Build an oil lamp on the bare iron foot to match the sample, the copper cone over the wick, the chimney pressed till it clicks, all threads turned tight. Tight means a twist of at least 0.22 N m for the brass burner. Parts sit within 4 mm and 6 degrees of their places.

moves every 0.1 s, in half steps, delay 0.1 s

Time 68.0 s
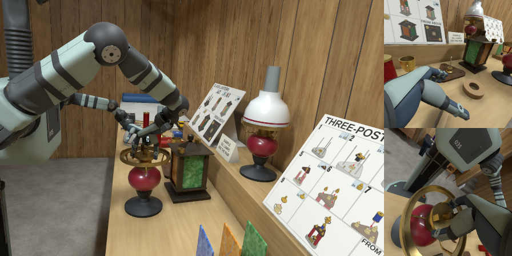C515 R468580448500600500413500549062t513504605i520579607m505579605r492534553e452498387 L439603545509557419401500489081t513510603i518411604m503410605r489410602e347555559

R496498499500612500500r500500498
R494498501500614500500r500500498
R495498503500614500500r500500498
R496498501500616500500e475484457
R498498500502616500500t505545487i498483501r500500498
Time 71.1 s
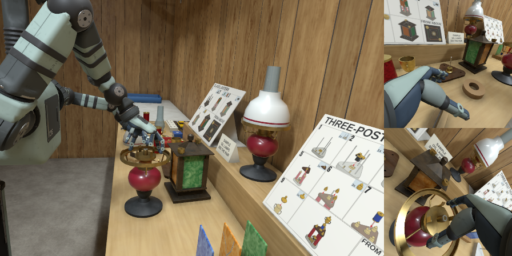C515 R467574449500600499599500513080t512489603i520585606m506590605r492534554e431481397 L439603545509557418401500489081t513510603i518411604m503410605r489410602e347555559

R497488497502408501500e543522379
R497496497502400500500m500499500e548540375
R497498497502398500500m500498500
R497498497500396500500
R498498499500396500500m500498500
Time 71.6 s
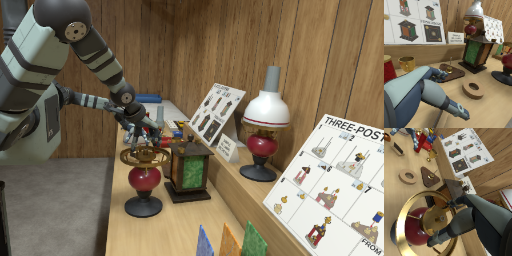C515 R467572449499600499553501585080t513491604i520585606m505588605r492534555e442491367 L439603545509557419401500489081t513510603i518411604m503410605r489410602e347555559

R498498499502396500500
R500500498502396500500
R499500496502396500500
R499500496500396500500
R499500496500396500500i500503499
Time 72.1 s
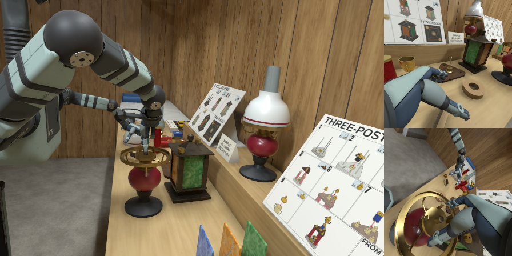C515 R467572448500600500463500593080t513491604i520585606m505587605r492534555e449498367 L439603545509557419401500489081t513510603i518411604m503410605r489410602e347555559

R500500498500396500500i500502499
R499500496500398500500
R499504496500404500500
R499508496500412500500
R499518496500428500500
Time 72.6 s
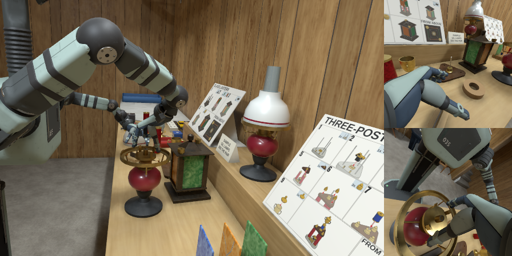C515 R467573449500600500405500530080t513491604i519584606m505587605r492534555e451497391 L439603545509557419401500489081t513510603i518411604m503410605r489410602e347555559

R499526496500448500500
R499530496500472502500
R499526496
R499516496
R497504497
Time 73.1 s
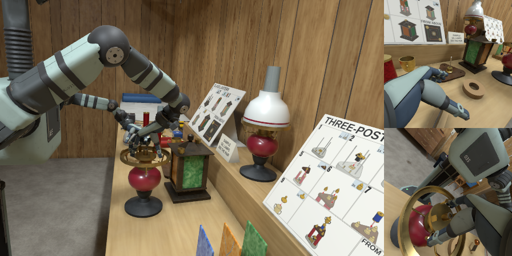C515 R468580448499600500400499506080t513491604i519584606m505587605r492534555e451499400 L439603545509557419401500489081t513510603i518411604m503410605r489410602e347555559

hold
hold
Rt500504501i501502499m500498500
R500500498t500507501i501499499m500495500
Ri501499499m500495500
Rt500504500i500501499m500495500
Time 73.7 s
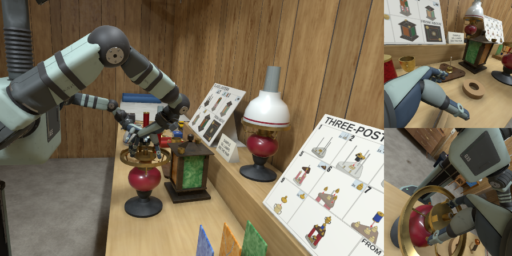C515 R467580449499600500400499506074t513496605i520581607m505584605r492534555e451499400 L439603545509557419401500489081t513510603i518411604m503410605r489410602e347555559

Rt500503499i500506498m500495500
Rt500503500m500495500
Rt500504500m500495500
R499500496500506498500t500506500m500499500
R497500497500538498500t500509501i500501500m500496500
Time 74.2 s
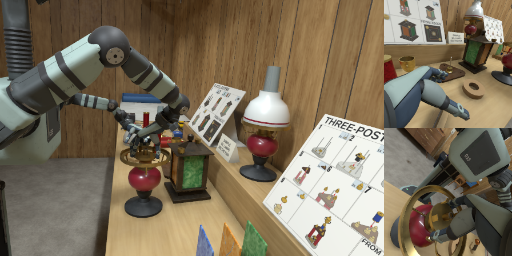C515 R468580449500600500400500506068t513500605i520583606m505579605r492534555e451499400 L439603545509557419401500489081t513510603i518411604m503410605r489410602e347555559

R497500497500572500500t501525499i500491502m500487499r500500498e521512415
R497498497502598500500t503541493i499482503m499478497
R495498495500608500500t504544490i499480502m499476496r500500497
R493498498500614500500t504544489m499475495
R494498499500614500500r500500498
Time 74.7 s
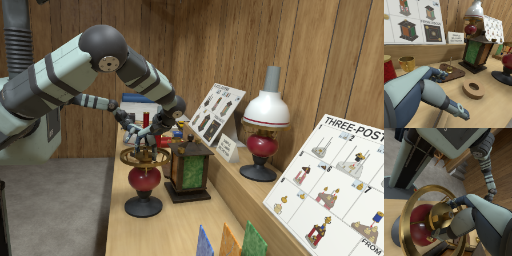C515 R467580448500600499431500572062t512504605i520580607m505578605r492534553e453501374 L439603545509557419401500489081t513510603i518411604m503410605r489410602e347555559

R496498501500616500500r500500498e480502427
R496498501500614500500r500500498
R496498499502614500500
R496498499501614498500r500500498
R498500500500608498500
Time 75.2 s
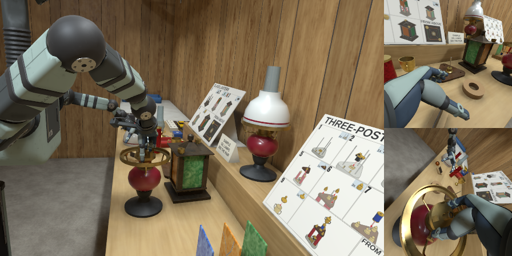C515 R467580448499600500528500596062t513504605i520580607m505578605r492534550e447497365 L439603545509557419401500489081t513510603i518411604m503410605r489410602e347555559

R498500500500602500500e472442595
R498500500500600500500r500501499
R500500498498600499500
R500500498498598499500
R502500500498594499500i498482501r500501499e459490621
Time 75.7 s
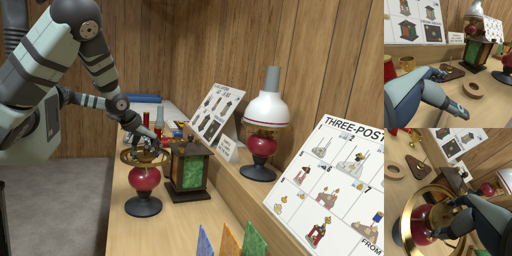C515 R467580449500600500593500536062t513504605i520580607m505578605r492535548e436484395 L439603545509557419401500489081t513510603i518411604m503410605r489410602e347555559

R501500498500574498500
R501500496500540500500
hold
R501500496500502500500
hold
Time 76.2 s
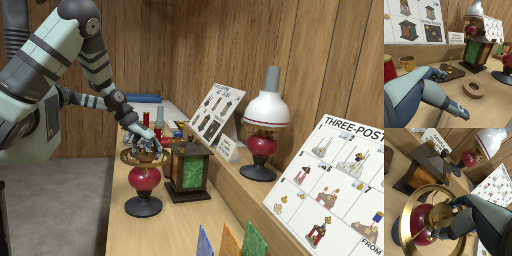C515 R467580449499600500600501494062t513504605i519579607m504578605r492535547e433484405 L439603545509557419401500489081t513510603i518411604m503410605r489410602e347555559

Rt502536493i499487501m501480497r500501499
R500498498t500514500i500495501m500492500r500501500
Rt500499500i500501500m499500500r500499500
Rm500501500r500499501
Rm500501500
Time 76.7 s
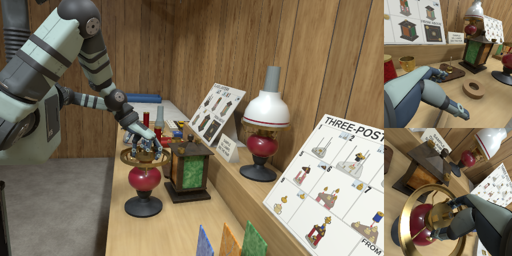C515 R467580449500600500600500494066t513501605i519581607m504579605r492536547e433484405 L439603545509557419401500489081t513510603i518411604m503410605r489410602e347555559

Rt500501500i500501500m500501500
R498496499t500499500m500503500
R500490498t500494500i500503499m500506500r500500502
R500482498t499489498i500505498m500507500r500499504
R497476497500490500500t499492499i500506498m501505500r500499505
R497472497500476500500t500497499i501506498r500499505
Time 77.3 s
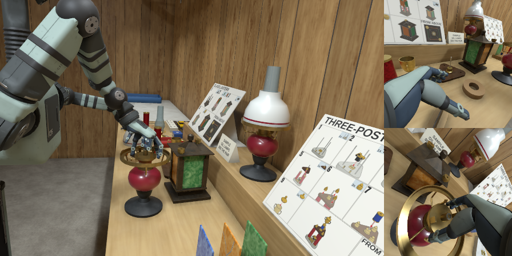C515 R467578449500600500600500495079t513493604i519582606m504586605r492535550e432482403 L439603545509557419401500489081t513510603i518411604m503410605r489410602e347555559

R497474497500452500500i501506498
R497478497502428500500r500500502
R497488497502410500500
R497496497500400500500r500500501
R497498497500396500500
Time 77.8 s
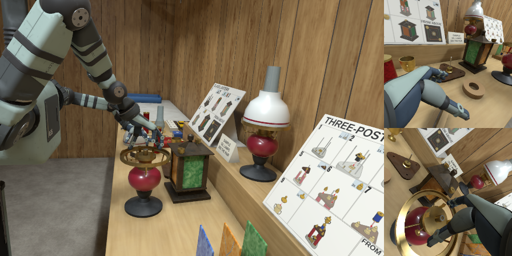C515 R467573449500600500586500550080t513491603i520586605m505587605r492534555e438485378 L439603545509557419401500489081t513510603i518411604m503410605r489410602e347555559

R498498499502396500500
R500498498502396500500i500502500e539564423
R500498498500396500500i500501500
R500498498500396500500
R500498498500396500500
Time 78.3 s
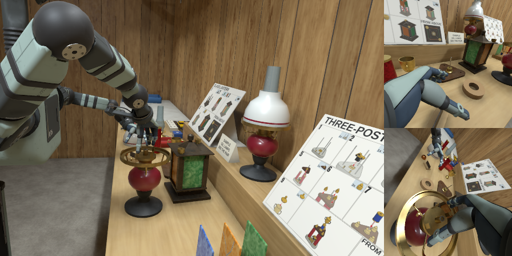C515 R467573448500600499511501599080t513491603i520587605m505587605r492534555e447498362 L439603545509557419401500489081t513510603i518411604m503410605r489410602e347555559

R499500496500396500500
R499500496502396500500
R500500498502396500500
R500500498500398500500
R500504498498402500500
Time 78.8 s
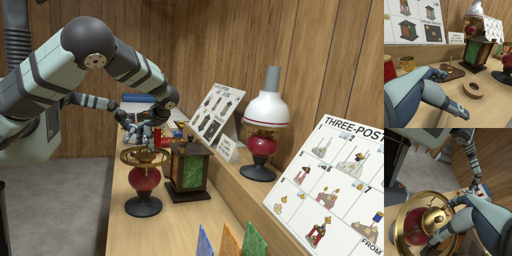C515 R467573449500600500426500567080t513491603i520587605m505587605r492534555e452498379 L439603545509557419401500489081t513510603i518411604m503410605r489410602e347555559

R499508496500410500500
R497518497500428500500
R497526497500446500500
R499530496500470500500
R499526496
